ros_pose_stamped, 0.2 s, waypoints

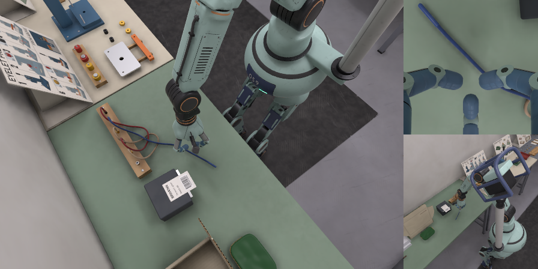R 446 42 61, 10 11 -99, 60 -80 -3, 21, tips 0 -18 133, 16 9 133, -16 10 133. Base. Camera 602 326 856, -24 -33 -91, -76 65 -4
pose: {position: {x: 0.4463, y: 0.0420, z: 0.0607}, orientation: {x: -0.947, y: -0.312, z: -0.064, w: 0.039}}
gripper: {position: 0.0213}
thumb: {thumb_x: 0.0000, thumb_y: -0.0183, thumb_z: 0.1331}
index: {index_x: 0.0161, index_y: 0.0093, index_z: 0.1326}
middle: {middle_x: -0.0164, middle_y: 0.0096, middle_z: 0.1326}
base: {forward: 0.0000, left: 0.0000, turn_left: 0.000}

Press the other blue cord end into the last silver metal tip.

pose: {position: {x: 0.4234, y: 0.1020, z: 0.0373}, orientation: {x: -0.967, y: -0.201, z: 0.019, w: 0.155}}
gripper: {position: 0.0215}
thumb: {thumb_x: 0.0000, thumb_y: -0.0189, thumb_z: 0.1325}
index: {index_x: 0.0161, index_y: 0.0092, index_z: 0.1329}
middle: {middle_x: -0.0163, middle_y: 0.0100, middle_z: 0.1329}
base: {forward: 0.0000, left: -0.0001, turn_left: 0.000}
